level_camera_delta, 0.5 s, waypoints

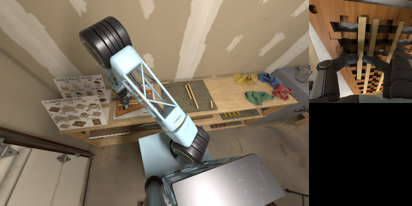R -263 866 544, -2 99 17, -13 -17 98, 9, tips 0 -18 158, 30 108 170, 0 14 160, -30 106 171. Base. Head -16 57. Camera 931, 0 84 54, 100 0 0

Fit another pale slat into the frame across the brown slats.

R500506499493500499491t500502498i500506495m500495498r500500500 B500500500
